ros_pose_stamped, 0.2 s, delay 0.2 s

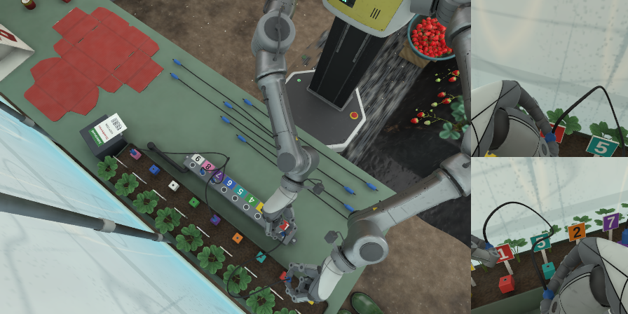R 812 239 927, 35 62 -70, 87 -49 1, 0, tips 18 41 122, 19 64 124, 7 49 68, -11 47 60. L 902 311 970, 37 -60 -71, -87 -50 -3, 0, tips 18 -41 122, 20 -65 124, 7 -49 67, -11 -47 60. Base. Camera 932 191 1817, -23 -23 -95, -63 78 -3
right_pose: {position: {x: 0.8116, y: 0.2392, z: 0.9274}, orientation: {x: -0.794, y: -0.468, z: -0.336, w: 0.194}}
right_gripper: {position: 0.0000}
right_thumb: {thumb_x: 0.0180, thumb_y: 0.0406, thumb_z: 0.1219}
right_index: {index_x: 0.0186, index_y: 0.0640, index_z: 0.1236}
right_middle: {middle_x: 0.0071, middle_y: 0.0489, middle_z: 0.0678}
right_ring: {ring_x: -0.0110, ring_y: 0.0472, ring_z: 0.0604}
left_pose: {position: {x: 0.9025, y: 0.3108, z: 0.9701}, orientation: {x: 0.797, y: -0.468, z: 0.336, w: 0.179}}
left_gripper: {position: 0.0000}
left_thumb: {thumb_x: 0.0181, thumb_y: -0.0412, thumb_z: 0.1222}
left_index: {index_x: 0.0195, index_y: -0.0645, index_z: 0.1238}
left_middle: {middle_x: 0.0072, middle_y: -0.0486, middle_z: 0.0672}
left_ring: {ring_x: -0.0111, ring_y: -0.0465, ring_z: 0.0604}
base: {forward: 0.0000, left: 0.0000, turn_left: 0.000}

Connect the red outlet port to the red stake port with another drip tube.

right_pose: {position: {x: 0.8085, y: 0.2416, z: 0.8957}, orientation: {x: -0.792, y: -0.462, z: -0.346, w: 0.199}}
right_thumb: {thumb_x: 0.0211, thumb_y: 0.0616, thumb_z: 0.1119}
right_index: {index_x: 0.0228, index_y: 0.0441, index_z: 0.1136}
right_middle: {middle_x: 0.0071, middle_y: 0.0489, middle_z: 0.0668}
right_ring: {ring_x: -0.0110, ring_y: 0.0472, ring_z: 0.0594}
left_pose: {position: {x: 0.9022, y: 0.3118, z: 0.9440}, orientation: {x: 0.797, y: -0.460, z: 0.345, w: 0.183}}
left_gripper: {position: 0.0004}
left_thumb: {thumb_x: 0.0211, thumb_y: -0.0592, thumb_z: 0.1132}
left_index: {index_x: 0.0225, index_y: -0.0465, index_z: 0.1138}
left_middle: {middle_x: 0.0072, middle_y: -0.0486, middle_z: 0.0671}
left_ring: {ring_x: -0.0111, ring_y: -0.0475, ring_z: 0.0594}
base: {forward: 0.0000, left: 0.0001, turn_left: 0.000}
